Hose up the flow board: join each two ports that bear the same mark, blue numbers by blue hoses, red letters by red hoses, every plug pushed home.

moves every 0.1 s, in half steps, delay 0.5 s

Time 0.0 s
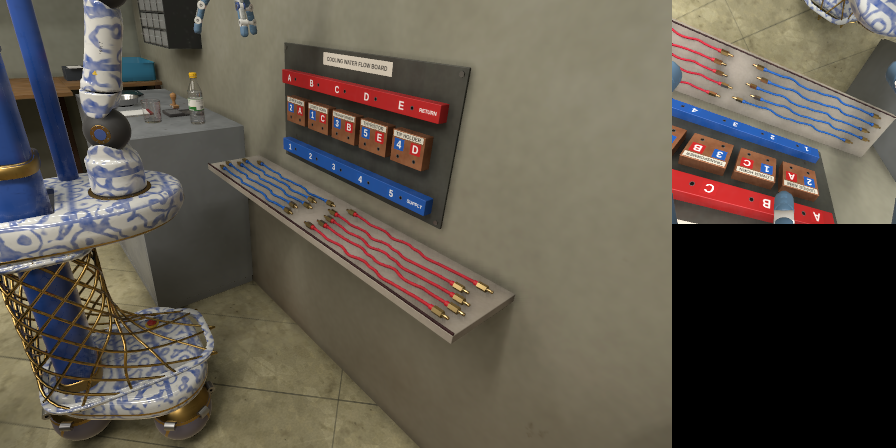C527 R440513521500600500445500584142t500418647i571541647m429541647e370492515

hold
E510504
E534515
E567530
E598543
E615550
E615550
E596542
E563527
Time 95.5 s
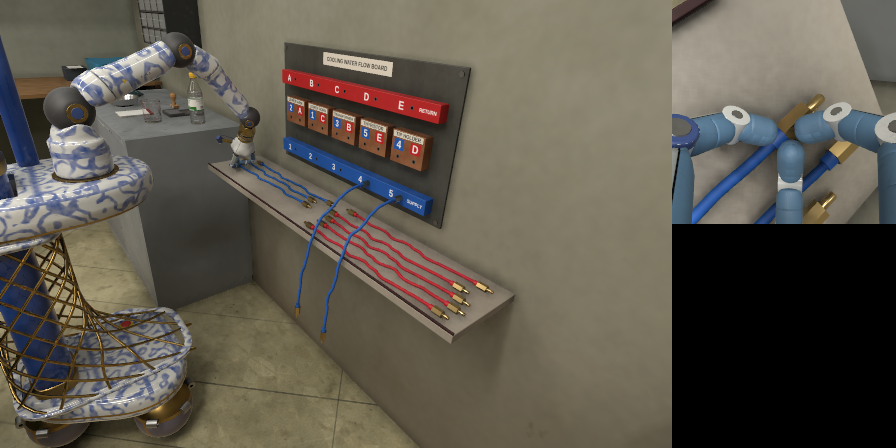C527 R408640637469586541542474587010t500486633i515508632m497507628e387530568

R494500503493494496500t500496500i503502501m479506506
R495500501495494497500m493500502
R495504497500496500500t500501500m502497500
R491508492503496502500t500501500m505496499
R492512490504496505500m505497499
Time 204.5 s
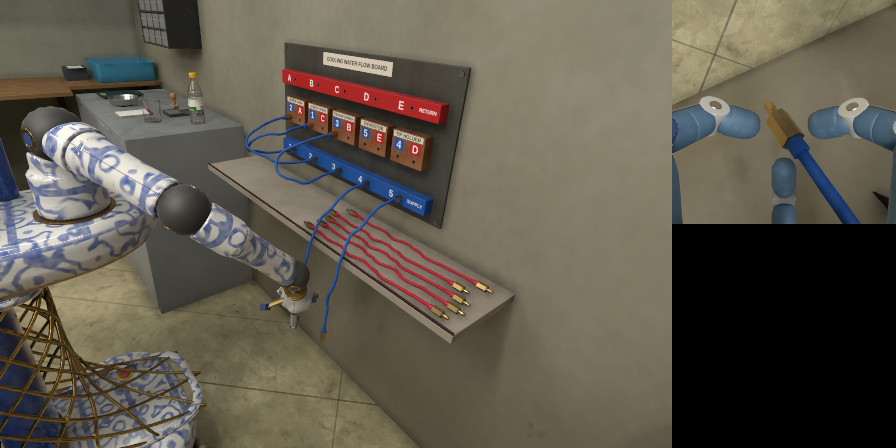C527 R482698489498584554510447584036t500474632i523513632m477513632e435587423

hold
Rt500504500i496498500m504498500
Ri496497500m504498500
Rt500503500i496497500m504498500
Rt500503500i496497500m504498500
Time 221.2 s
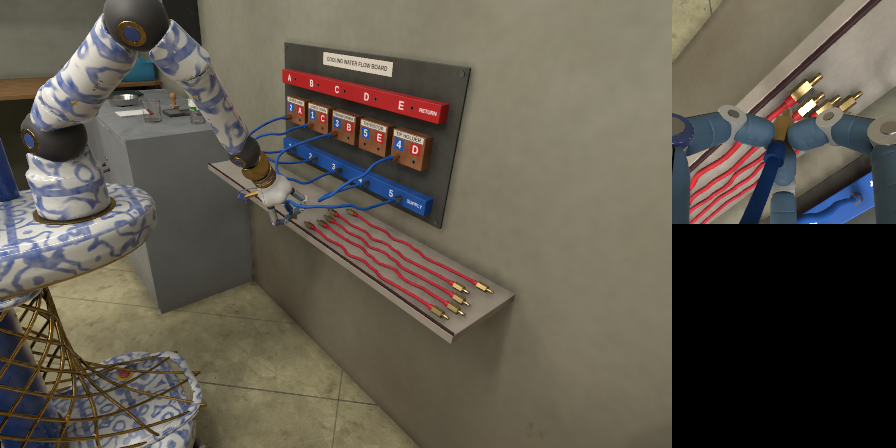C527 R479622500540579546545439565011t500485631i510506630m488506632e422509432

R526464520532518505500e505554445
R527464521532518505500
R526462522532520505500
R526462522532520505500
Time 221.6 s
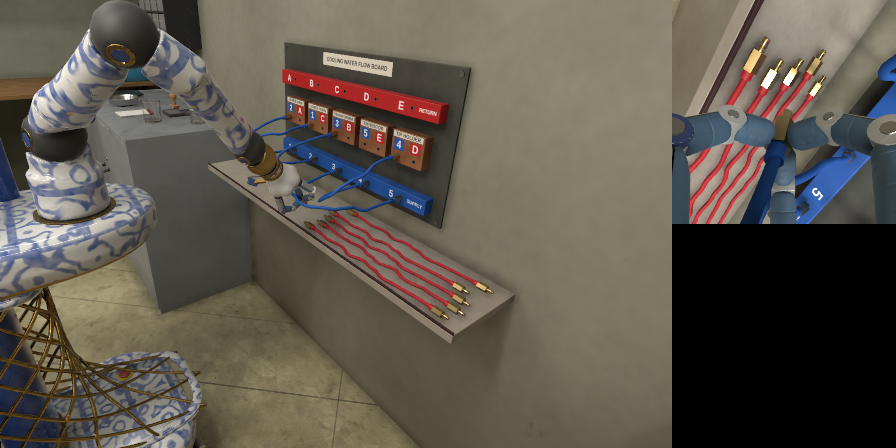C527 R486613505545569557557429542011t500484631i510506630m488506632e422515420

R527464521532520505500
R529466522530520504500t500512491m517489484
R531466525531520502500
R533468527533520503500
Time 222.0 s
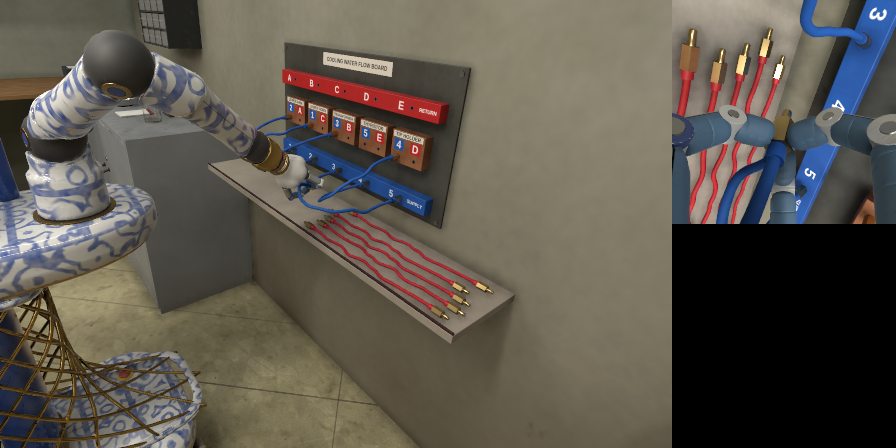C527 R491605509550558564564425519011t500484631i510506630m488506632e422523413

R536470526532520505500
R536470526532520505500
R539472528532520505500e522590510
R544474528530520504500i490492493e523592520
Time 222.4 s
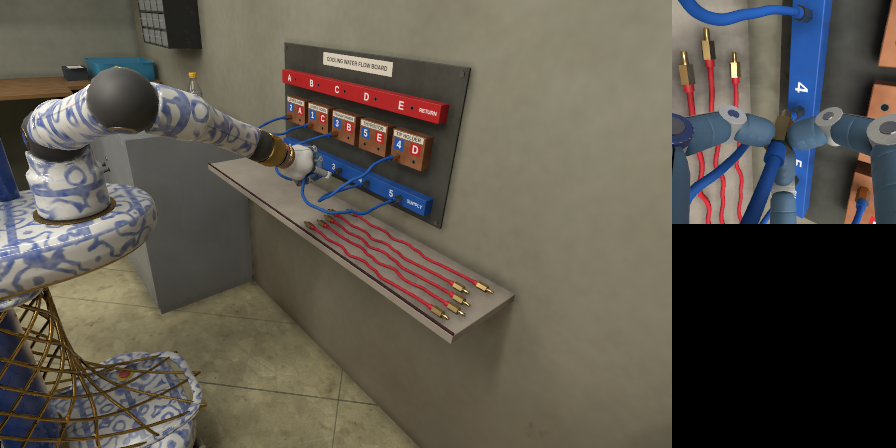C527 R498597514558545568567427491011t500485631i510506630m488506632e424535406

R544476528528518503500
R540480526527516502500
R532484521522514502500
R520490514515510502500
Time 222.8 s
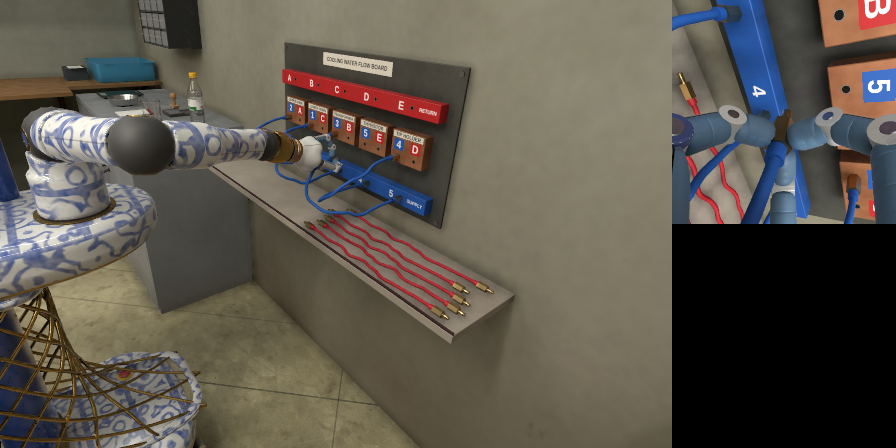C527 R506589520567531567567435463011t500485631i510506630m488506632e429551405

R510496506
Rm517488483
hold
hold
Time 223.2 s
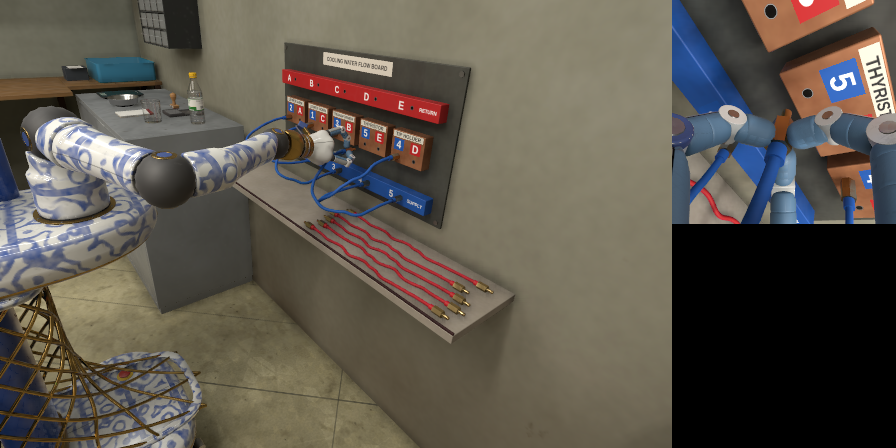C527 R516585525575520563563448443011t500485631i511505631m488506632e433568411

R507492504500502500500t499518485i481489483m524485473
R514488508499502502500t499522481i477486476m528483465
R514490511t499523481i476486476
R512494512m528483464
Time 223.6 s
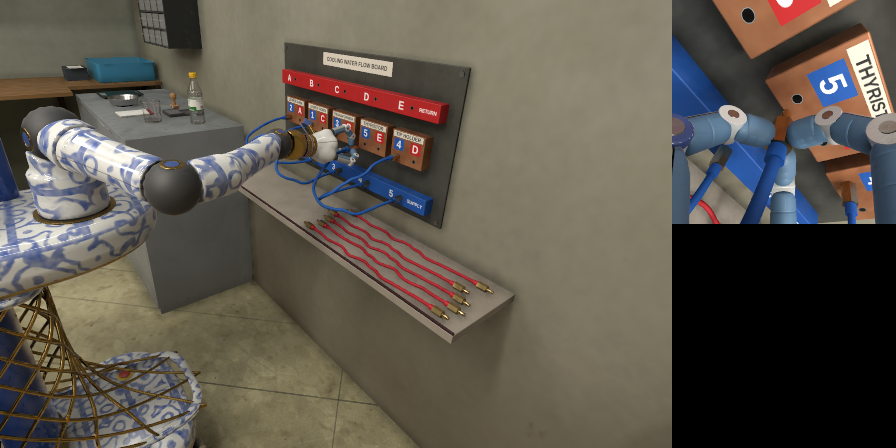C527 R518584526577518562561451438011t500485631i511505631m488506632e435573414

R511498509t499522480
R509500508
R508500507
R508498507
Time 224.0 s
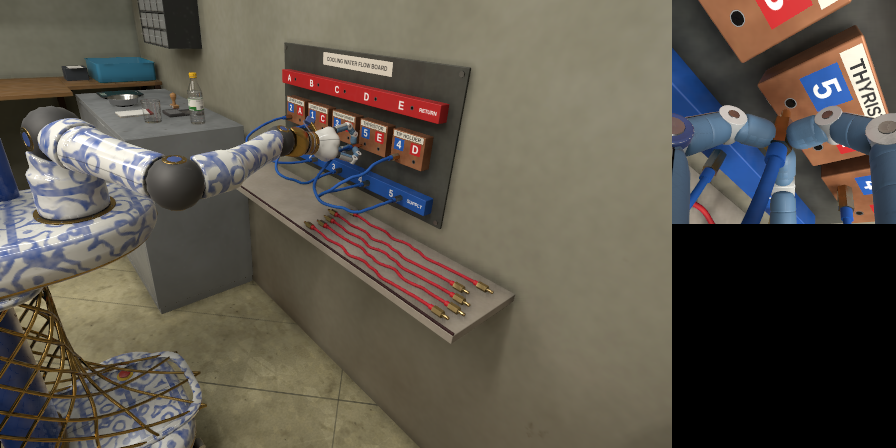C527 R520582528577519561561451438011t500485631i510505630m488506632e436570416

hold
R503500502
hold
Rt499522480i477486477m529482463
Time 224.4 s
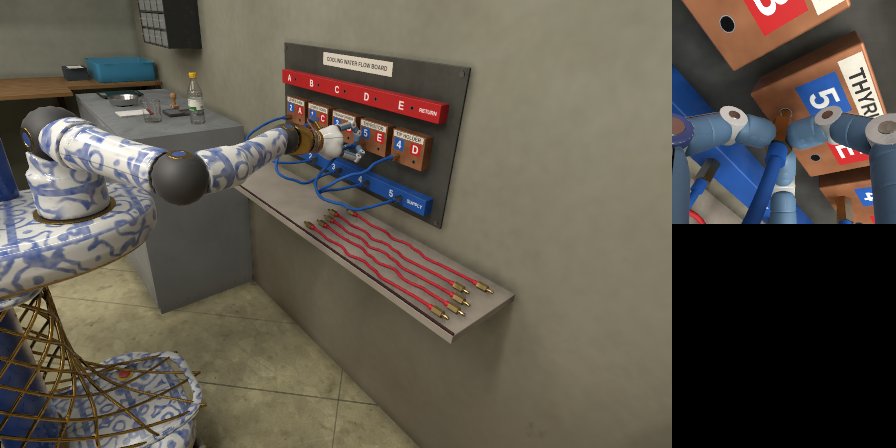C527 R522582530577519561561451438011t500485631i510505630m488506632e437569419

hold
R508500507
R514500511
R520500514
R517500515
R520500517t500522482i474486471m529484468
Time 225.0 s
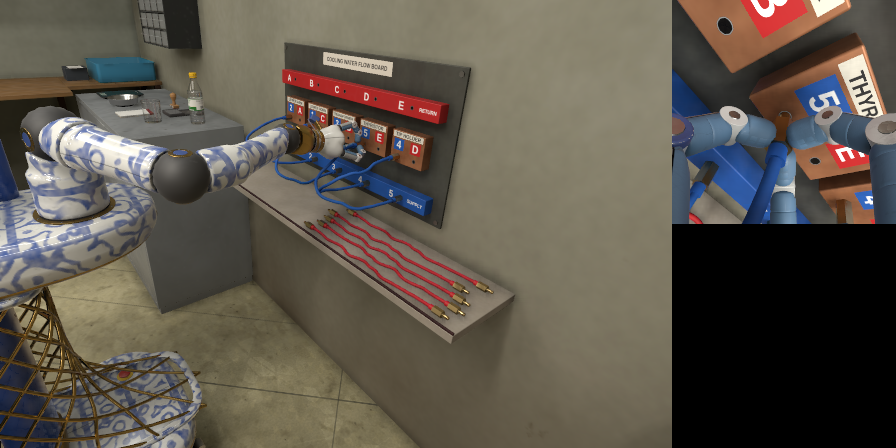C527 R522582530577519561561451438011t500485631i510505630m488506631e437569419

R524500519e508504521
R519500516
R516500512
R511500509i475486474
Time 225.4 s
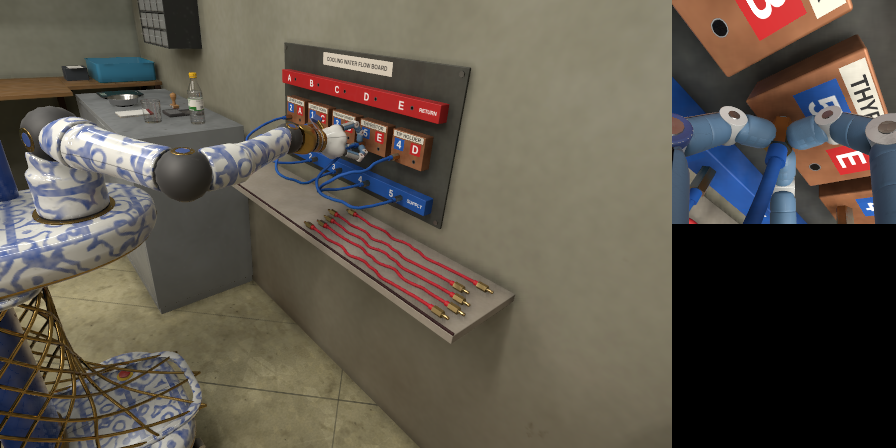C527 R524582531577519561562451438011t500485630i510505630m488506631e438569421

R505500503
R500500500
R497500498
R497500498
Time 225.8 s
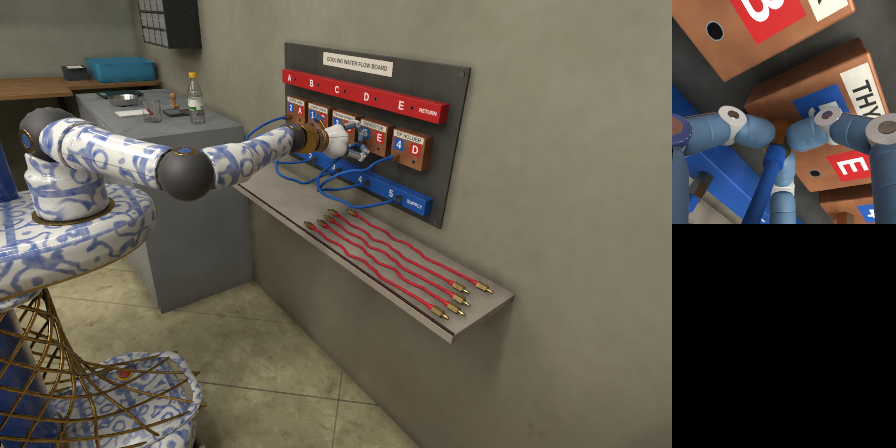C527 R525582532577519561562451438011t500485630i510505628m487506631e439569422

Ri475486472m529484467
hold
hold
Rt500512491i485492487m518490485
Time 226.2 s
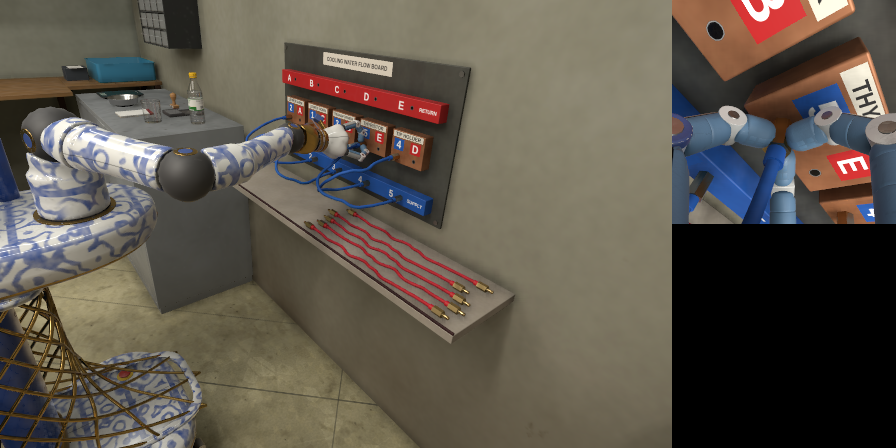C527 R525582532577519561561451438011t500485631i510505629m488506632e439569421

R498500496t500501500i499500500m501500500
R496500495t500499500i501500500m499500500
R496496495t500498500i501501500m499500500
R491488492t500498499i502501500m499500499
R483480485500500500500t500498499i503502500m499501499
R467474473498500503500t500495499i506504501m495503499
R452474463494500506500t500496500i506504502m495504499
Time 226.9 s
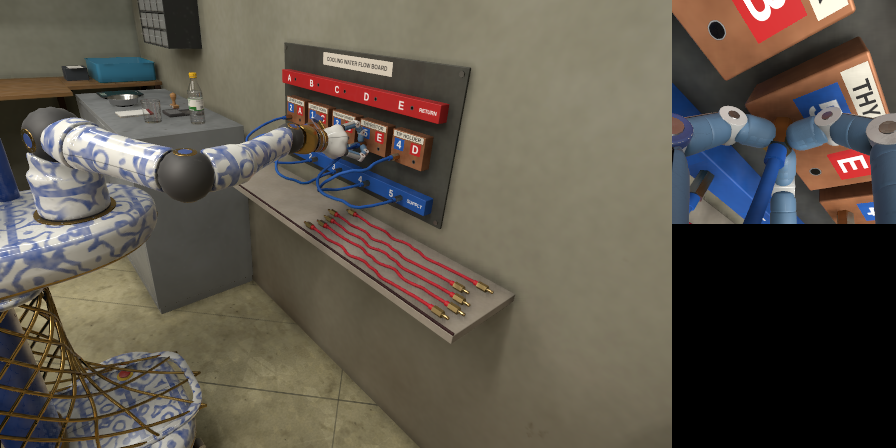C527 R525582532577519561561451438012t500484632i510505630m487507633e438569421

R440476453492500509500t500498501m497503500e468444444
R432480446489500514500i503502501e460436442
R428482441489500514500i502501501
R428482441489500514500t500500501i501501501
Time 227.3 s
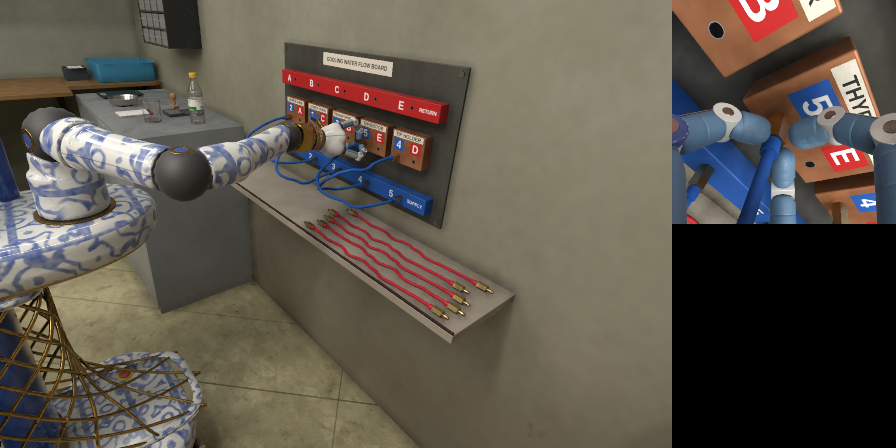C527 R522580530577519561561451438017t500481632i512506630m485508633e437567419

R434482447489500514500e445422459
R441484454490500513500
R456490465492500509500
R471494478496500507500
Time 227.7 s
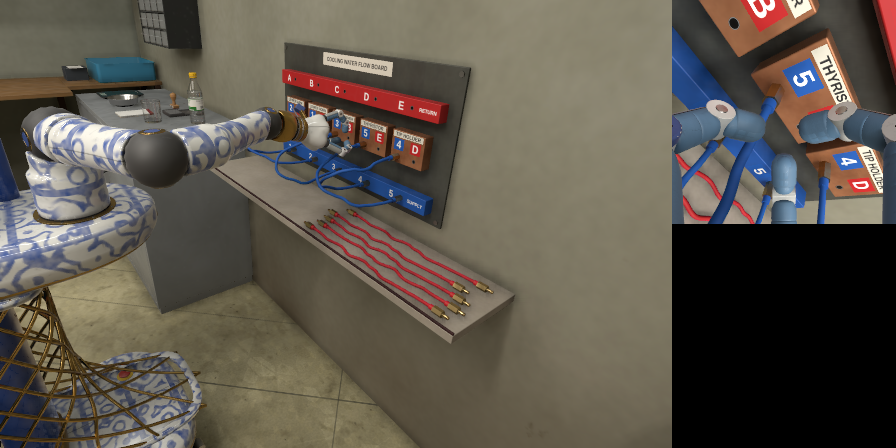C527 R510575520576527559564452440027t500478632i518510632m481511632e431556407

R487498490
R497498498
hold
hold
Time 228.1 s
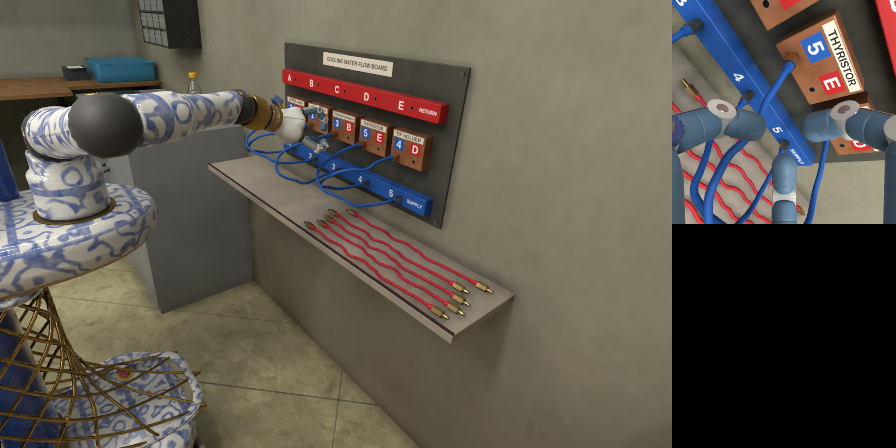C527 R495571508573539557568454444028t500478633i519511633m481511632e419540397

hold
B502494500
B507484500
R504500498499500502500 B512472500
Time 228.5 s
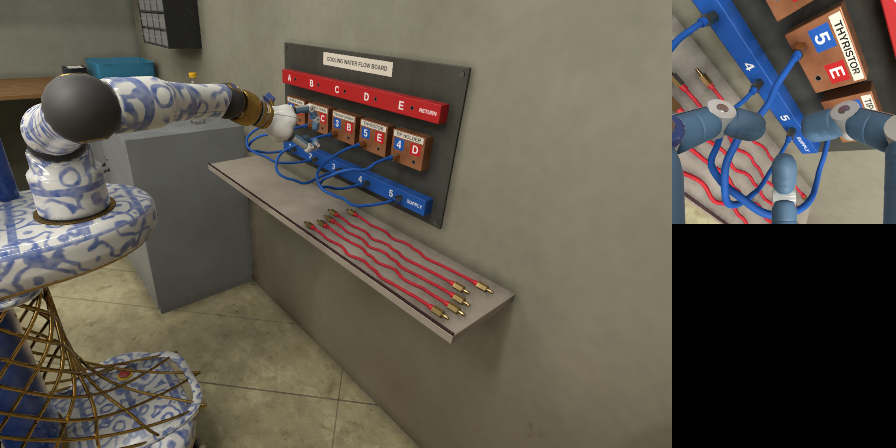C527 R491571505572542556570455444028t500478633i519511633m481511632e415536395

R504502498 B516462499
B519453499
B521447499
B523443500
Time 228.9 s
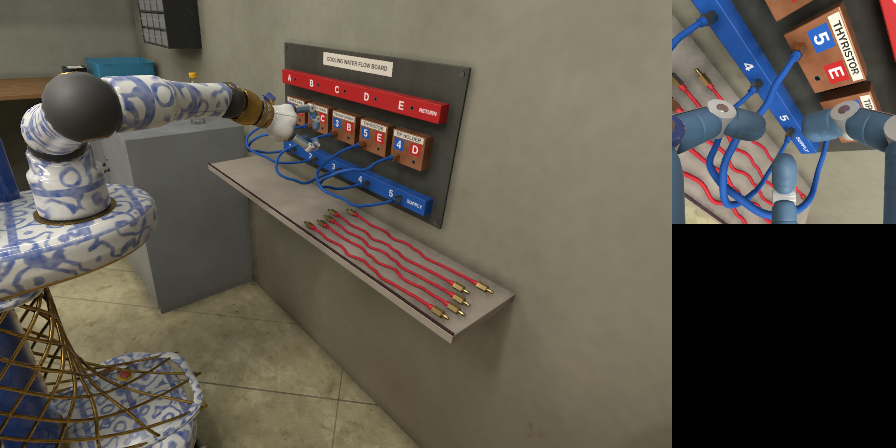C527 R492570504572542556570455445028t500478633i519511633m481511632e416536395

B524442500
B523443499
B522445499
B520451500
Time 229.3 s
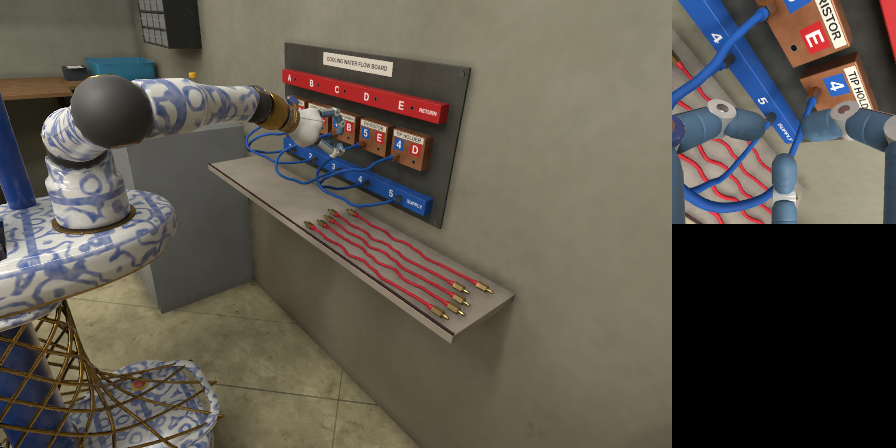C527 R510571494571542556570455445028t500478633i519511633m481511632e430535387

B517459500
B513468499
B508479499
B504491500
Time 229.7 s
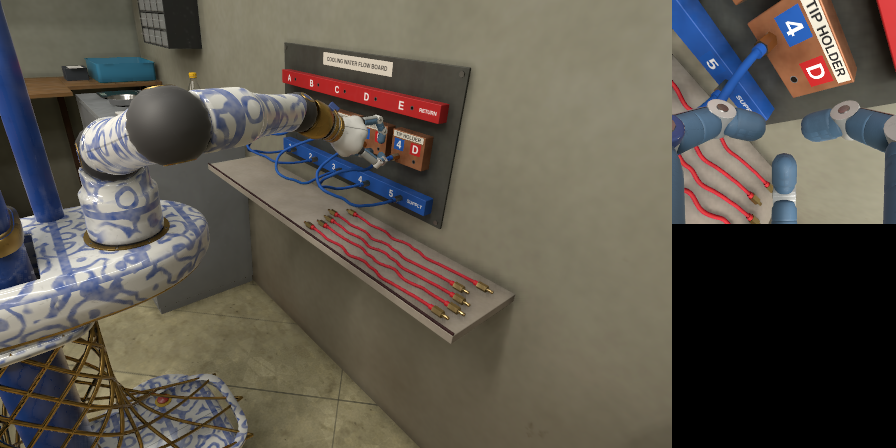C527 R537571479571542556570455445028t500478633i519511633m481511632e460535370

hold
hold
hold
hold
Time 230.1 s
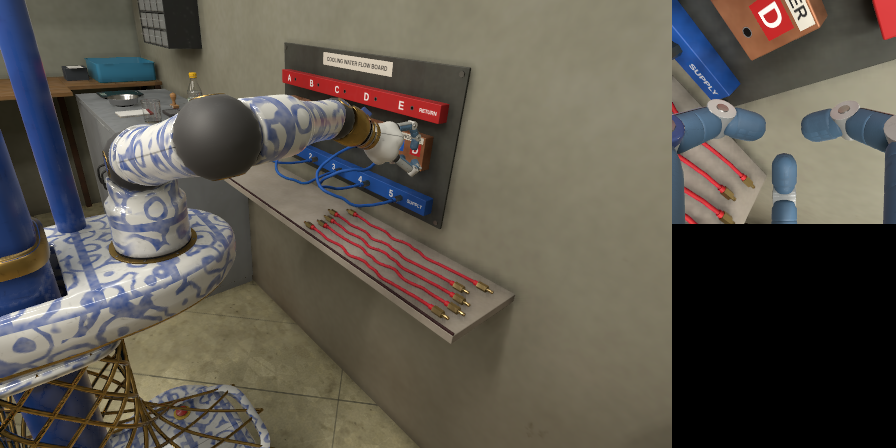C527 R551571471571543556570455444028t500478633i519511633m481511632e473535362

hold
hold
hold
R500502500e504500498
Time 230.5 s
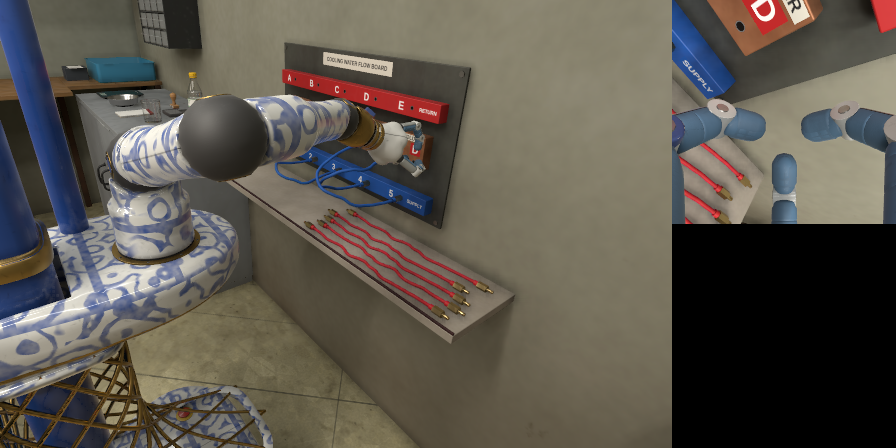C527 R551571471572542555570455445028t500478633i519511633m481511632e474535362

Re508500498
Re509500496
Re509498496
Re509498496
Re509498496
Re508498498
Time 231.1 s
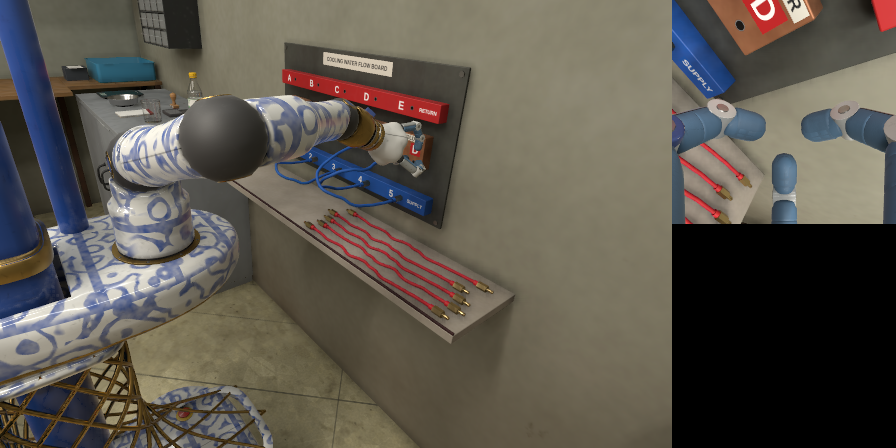C527 R551571471572542555570455444028t500478633i519511633m481511632e474535362

R500500500e506498497
R500498500e504498498
Re503496499
hold
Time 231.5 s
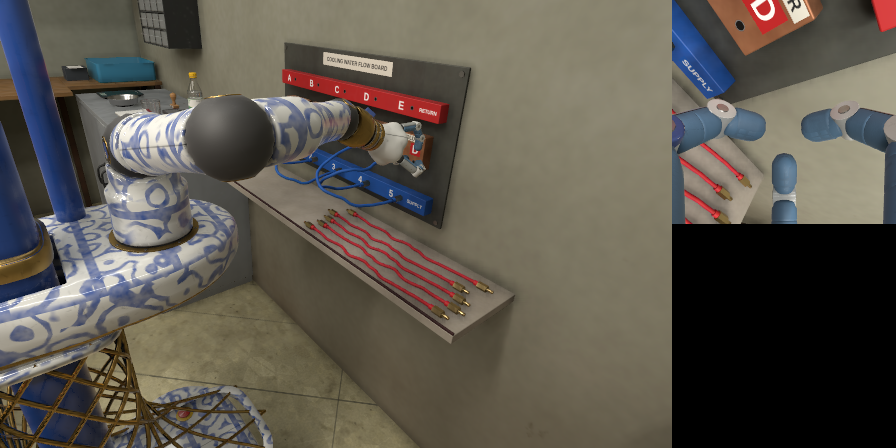C527 R551571471572542556570455445028t500478633i519511633m481511632e476534361

hold
hold
hold
Rt500501500
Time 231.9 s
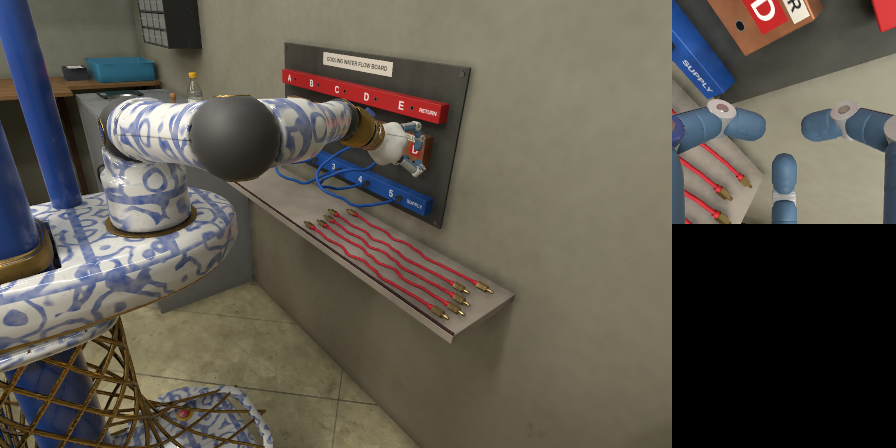C527 R551571471572542555570455444028t500478633i519511633m481511632e477534360

R499498497496496500500t500502499i498499499m501499499
R500496493490492497500t500505497i493496496m506496496
R501496487485486494500t500501499i498499499m501499499
R501496482478480494500t500504498i495497497m505497497
R500496479475476492500t500499502i503502503m498501503
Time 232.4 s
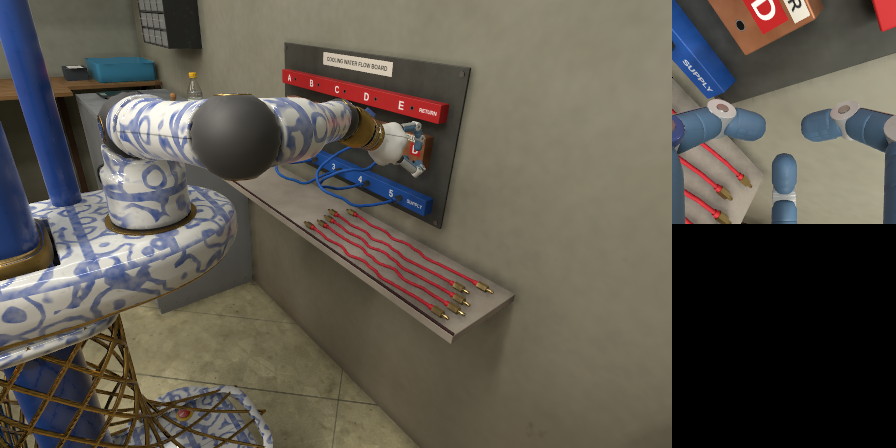C527 R551571471572542555570455444028t500478633i519511633m481511632e478534360

R500494479473476491500i503502502
R501494478472476493500
R501496478472476493500
R502494480475476492500
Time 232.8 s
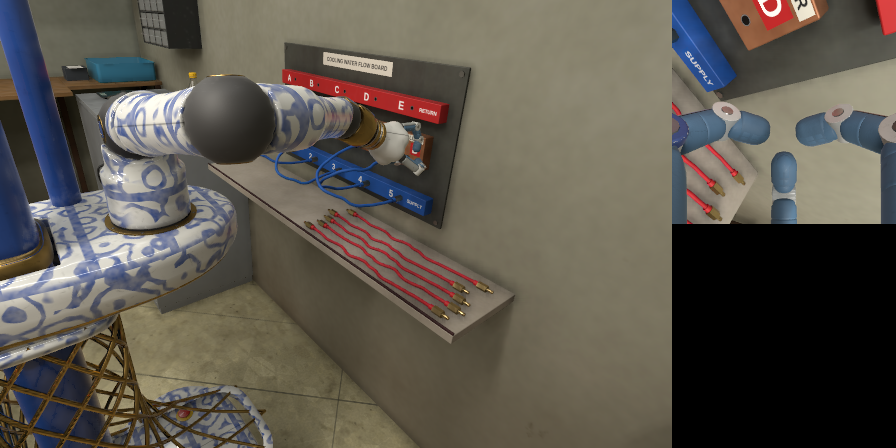C527 R551571469568545557572448455020t500481631i515508631m484509630e474523361

R503494479475476492500
R500494479473476491500
R500492479473478491500
R500494479472476493500
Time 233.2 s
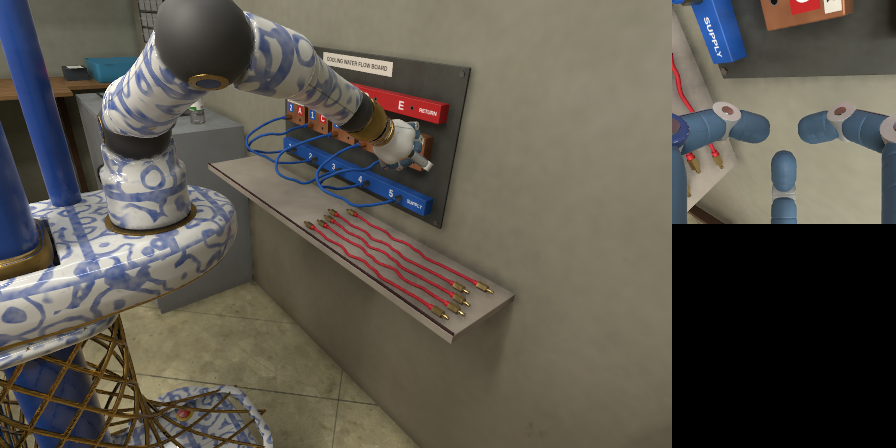C527 R551570465562552559575437477023t500480633i517510632m483510633e469507366

R502494480472476493500
R502494480472476493500
R500496479472476493500
R500498479473476491500
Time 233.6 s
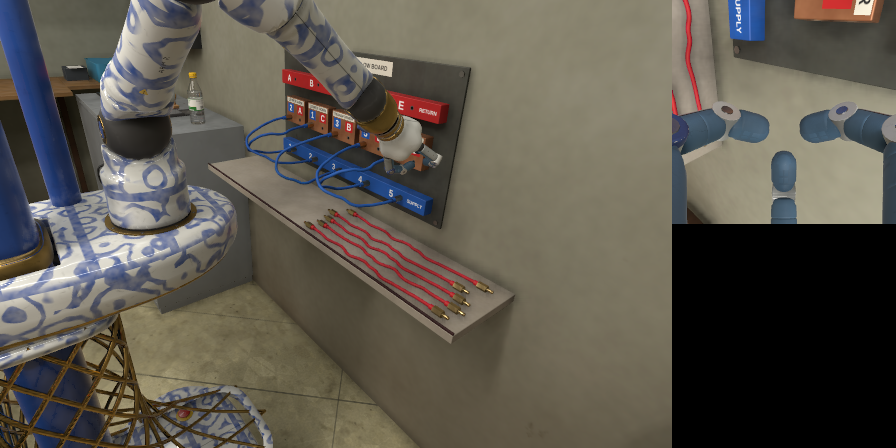C527 R551569461555560559572430504024t500480633i518510632m483510633e463488380

R502500480473478491500
R502500480472478493500
R501500482474476494500
R501500482474476494500
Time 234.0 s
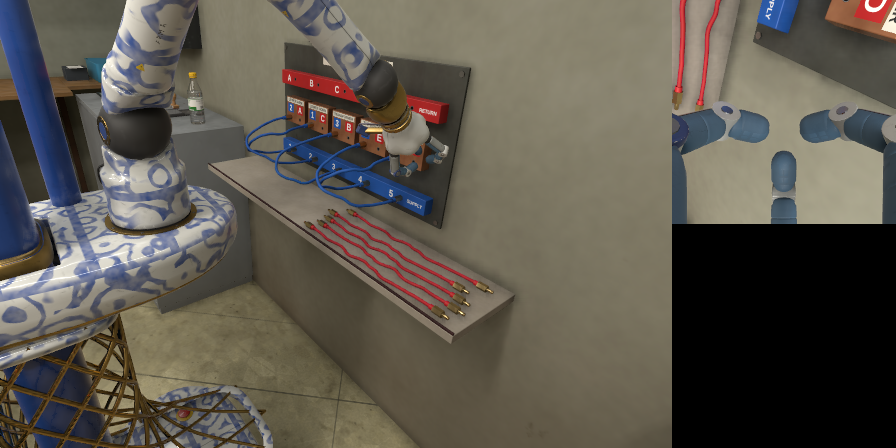C527 R551568456548569554562430535024t500480633i518510632m483510633e459477397

R500500479472476493500
R501500482472476493500
R501504482474476494500
R502504480474476494500
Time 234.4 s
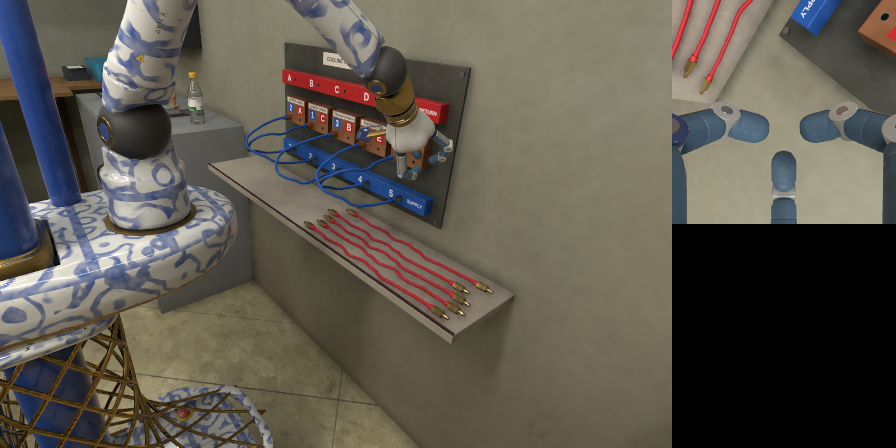C527 R551569452544576548551435556024t500480633i518510632m483510633e459475402

R499504481472476493500
R501506482472476493500
R502508480474476494500
R502508480474476494500
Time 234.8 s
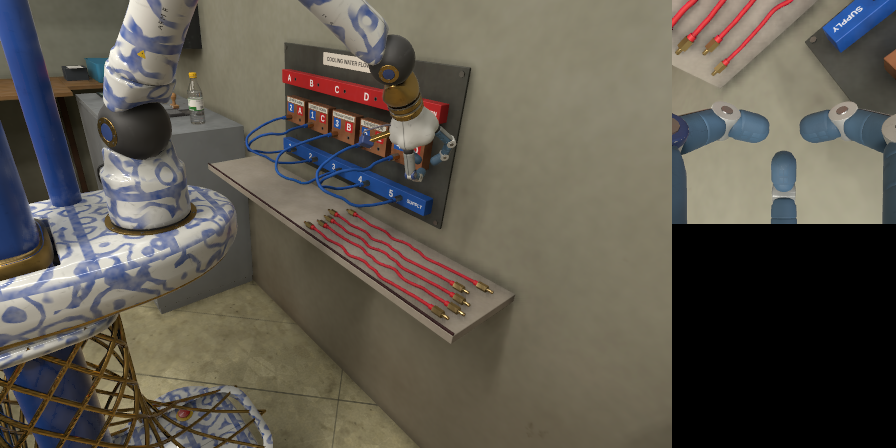C527 R551569447540583538533448579024t500480633i518510632m482510633e459474407

R501510482472476493500
R501512482471476495500
R501514482473476496500
R502516480473476496500
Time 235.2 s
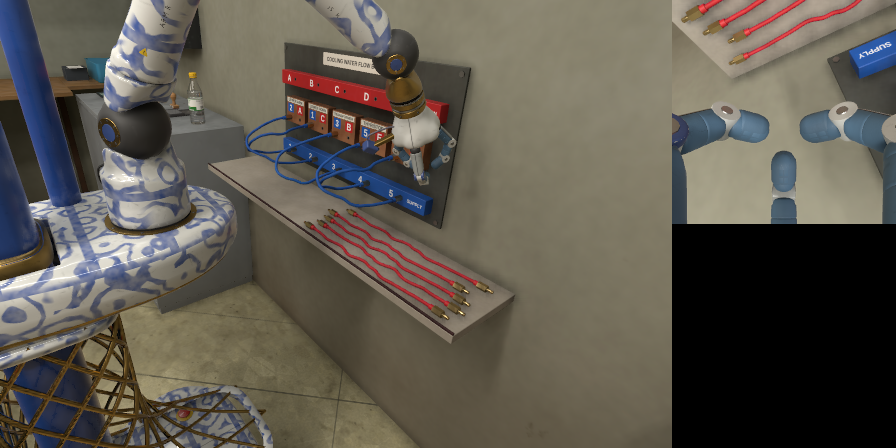C527 R551571442538588528514464592024t500480633i518510632m482510633e459474409

R501518482473476496500
R503522483473476496500
R504526481471476497500
R504532481470476499500
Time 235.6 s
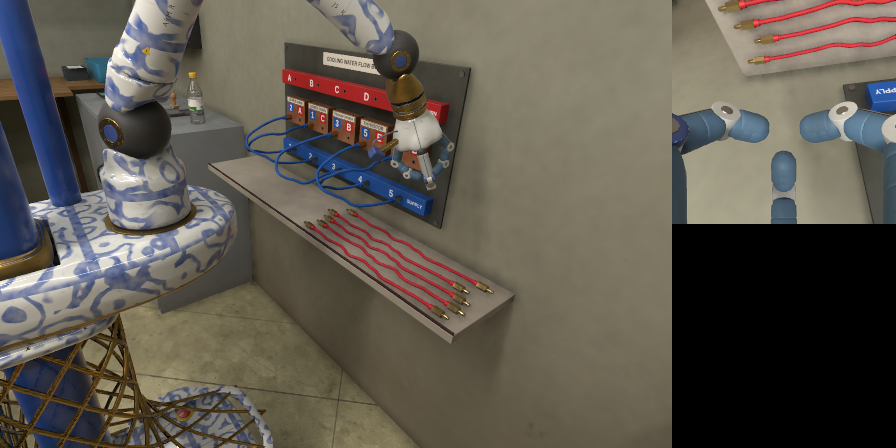C527 R552574438538591517495484599024t500480633i518510632m482510633e460474412

R504538481472476500500
R506548482471478502500
R507562481470480503500
R509574484474482505500
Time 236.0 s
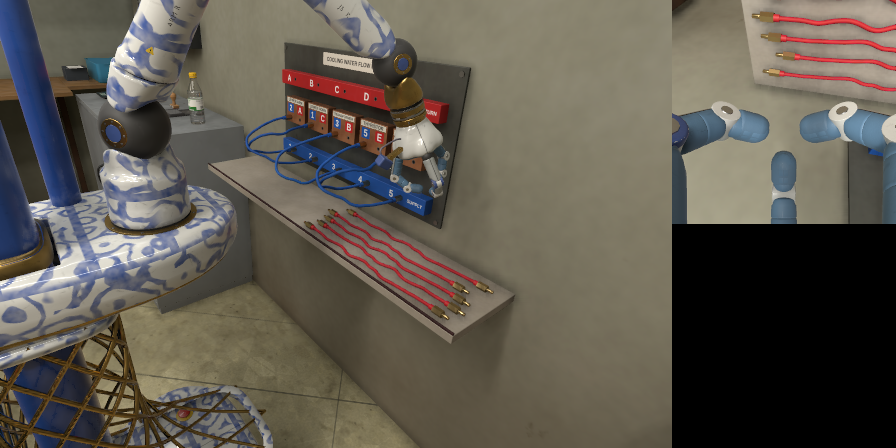C527 R553578433539592505476505597024t500480633i518510632m482510633e462475416

R511580490476486509500
R511584490476488509500
R511586490476488509500e552556554
R511584490479488508500
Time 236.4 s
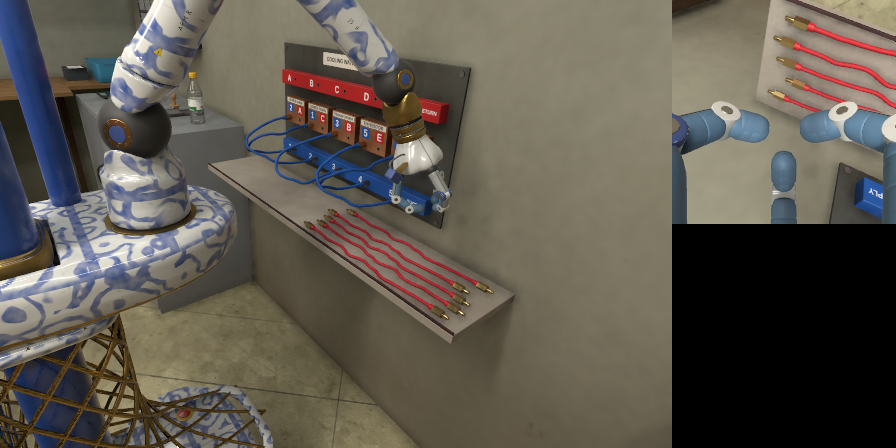C527 R554588429539592492458525588024t500480633i518510632m482510633e469479421

R511580493479490508500
R508564493483492506500
R505542496489494503500
R502520497495496501500
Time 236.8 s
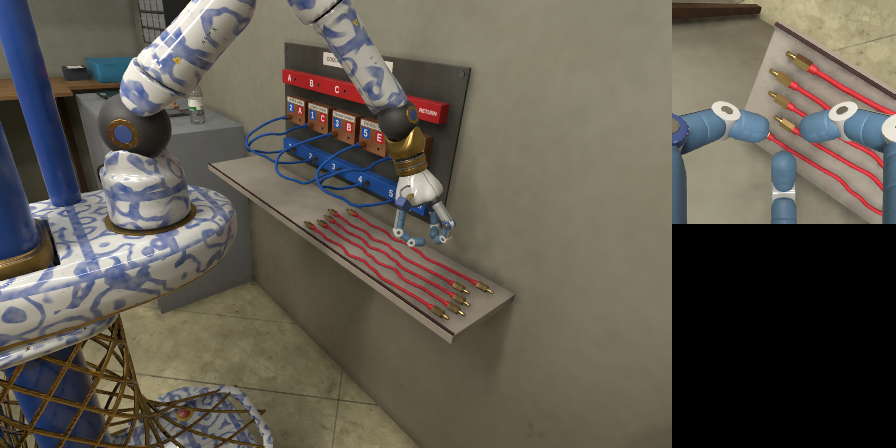C527 R555604426535592481448536578024t500480633i518510632m482510633e478487427

R500506500
hold
hold
R505516496503504502500
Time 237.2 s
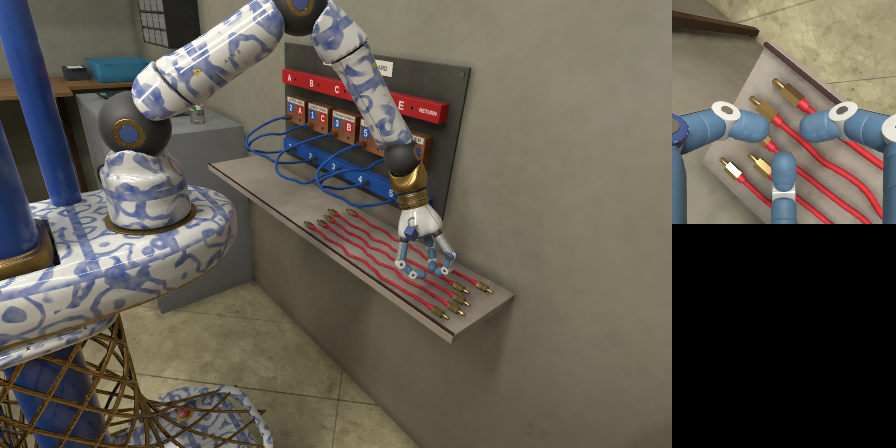C527 R557622424530590469439543566024t500480633i518510632m482510633e489501437

R510534494506508506500
R516550493508510507500
R517556491508510507500
R513550494507506504500
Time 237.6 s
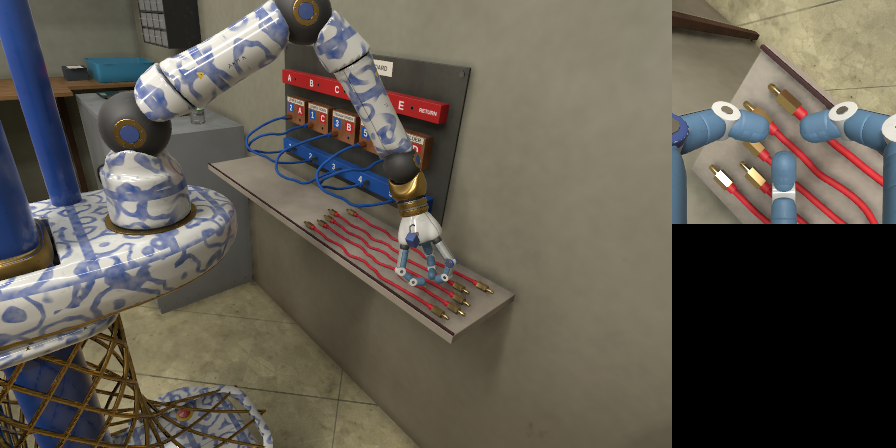C527 R557624424530590468438544565024t500480633i518510632m482510633e489502438

R505540496504504500500
R495524493499502497500
R487510490495502497500
R484504491493504496500
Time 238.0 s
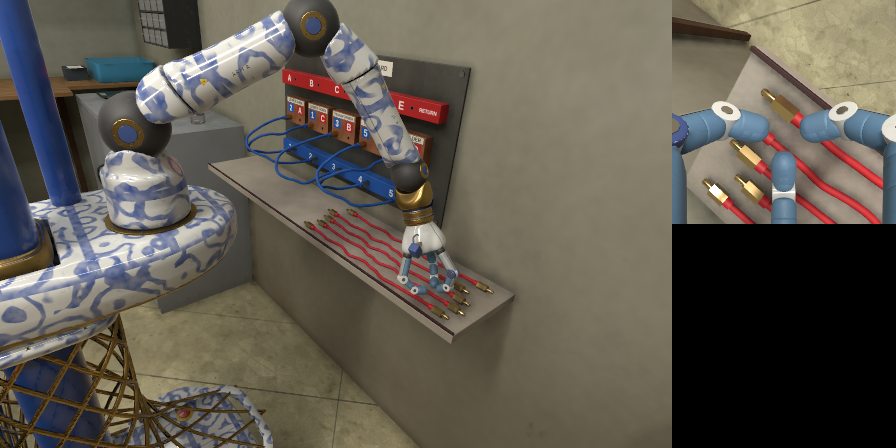C527 R560632422525592470440539570024t500480633i518510632m482510633e495511433

R488500493489504496500
R496498500482502499500
R500500507478502501500
R502504508480504502500
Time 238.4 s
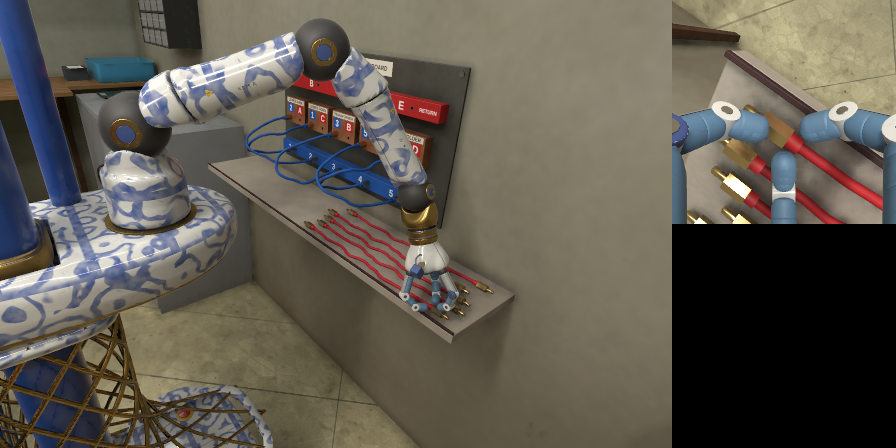C527 R560640421523593471442537573024t500480633i518510632m482510633e497516434

R503506506486502501500
R501506503
hold
R500504500i499501501m500501500
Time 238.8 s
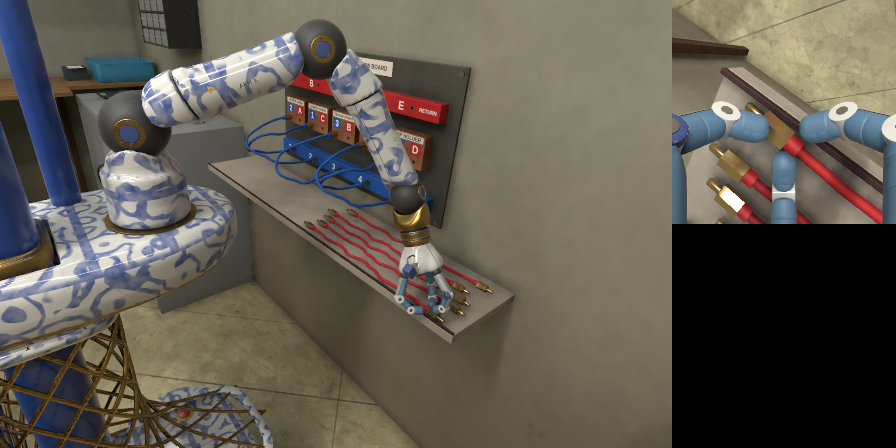C527 R558640419524590463445544571024t500480633i517510632m482510633e496517440

hold
Rt500503500i498500501m502500500
R502504501501504503500t500505500i496499501m504499501
R502506501504506505500t500505500i496499501
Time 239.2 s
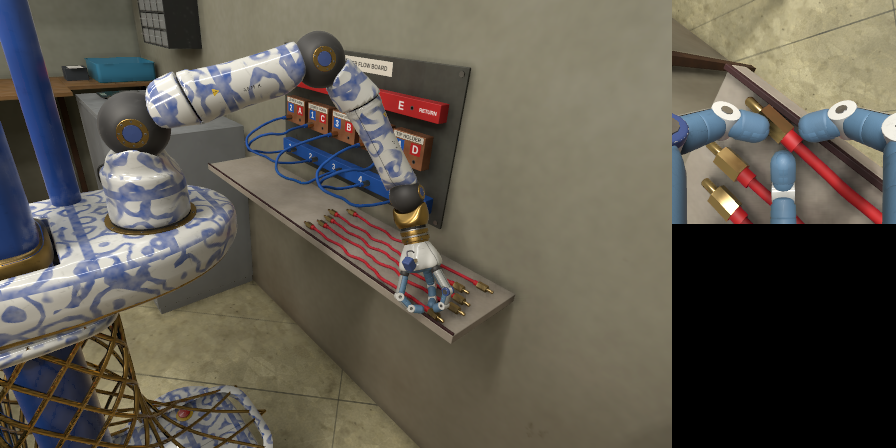C527 R558641420523585453445551566023t500480633i518509632m483509632e496521446

R503508499t500502499i495499500m504498500
R500512500t500499500i495499500m505497500
Ri495499500
Ri499502501m501500500
R501510498t500502499i496501498m503499497
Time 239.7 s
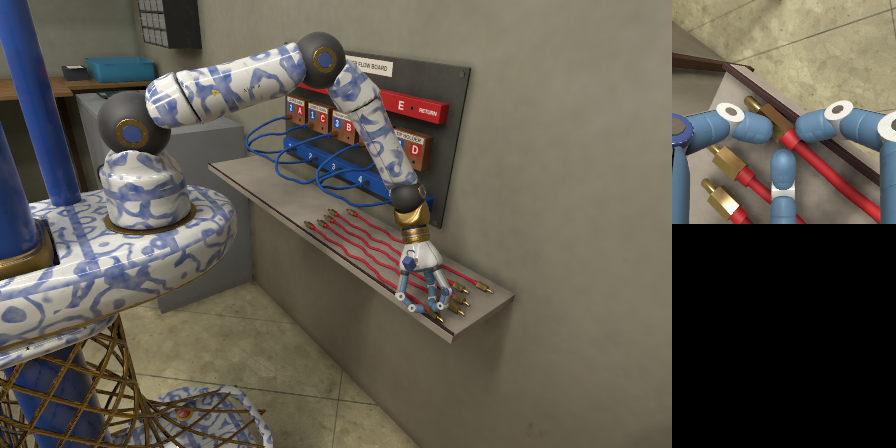C527 R558641421521586453446550568018t500483633i516507632m485508633e496521446

Rt500503499i495500497m505499496
hold
Ri495500498m504499497
hold
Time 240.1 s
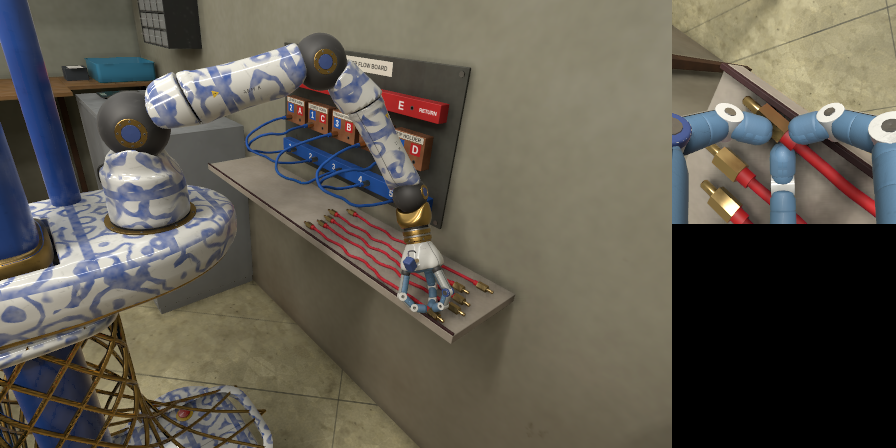C527 R558641421520586454446549568014t500482632i513505632m488506633e497521444

R499506497
R501500498
R500490500m505498497
R500478500i494499497m506498496
R499460502498500499500t500501500m507497496
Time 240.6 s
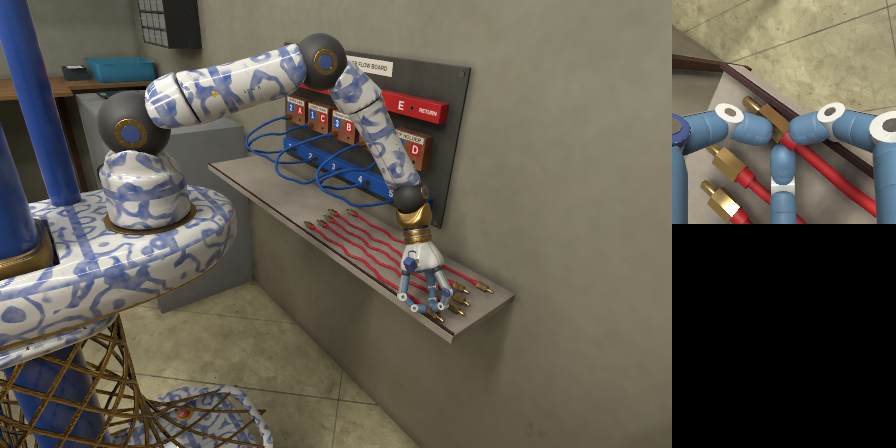C527 R559641421520587454446549568014t500483631i513505631m488506633e497521444

R500450504498500496500t500502499i493498496m507497495
R501454505498500496500i492498495m508497494
R500464504497502498500t500503499i491497495m509496494
R501480503i490497494m510496493
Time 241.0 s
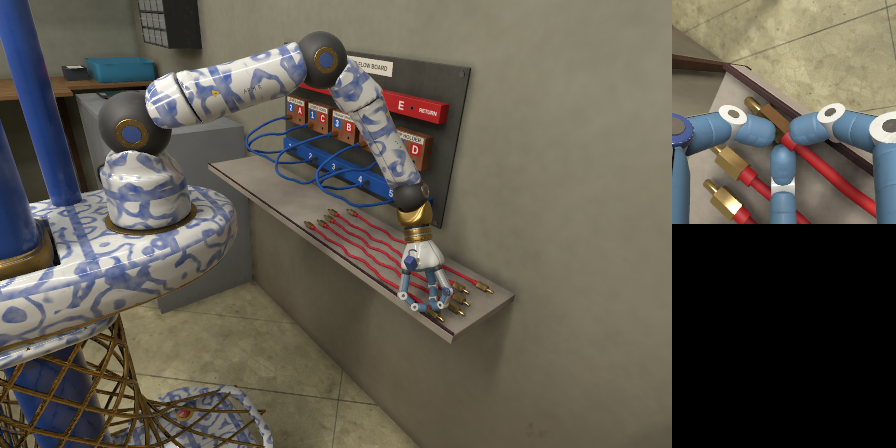C527 R559640421520587454446549568013t500485631i513505632m488506633e497521444

Ri489497493m511496492
Rt500502499
Rm512496492
R498496499t500501500i488497492
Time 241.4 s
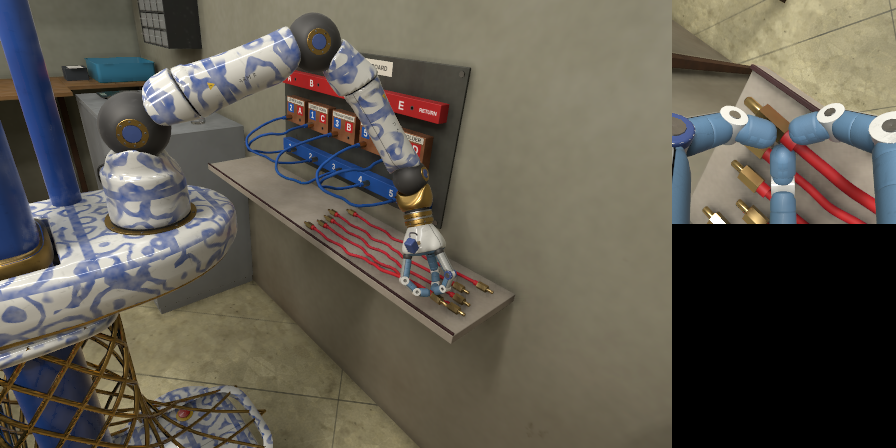C527 R559629422522585452447551568012t500486630i513505632m488506633e493513445

R499482497498498499500m512496491
R499462497496498495500
R498436496493498489500i488498492m513496491
R497414494489498487500t500500501
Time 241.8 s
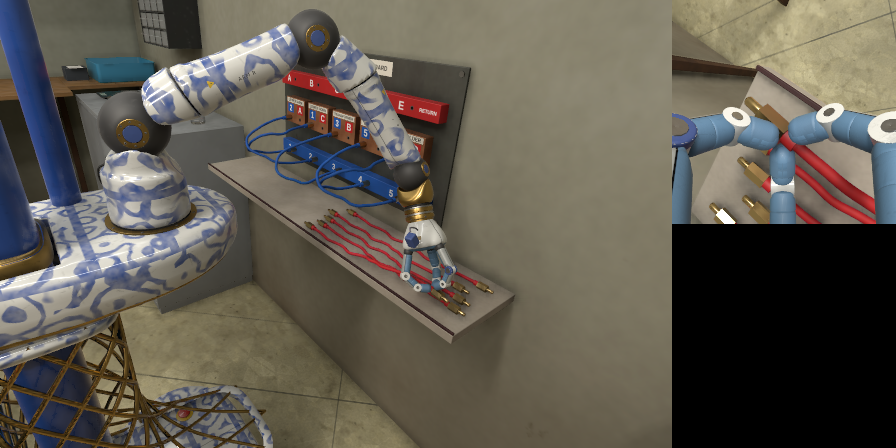C527 R559628422522585452448552568010t500487629i513505632m488506633e493512445

R495400493489498487500m513497491
R496396491488498484500
R496394491488498484500i487498492
R493394492489498487500
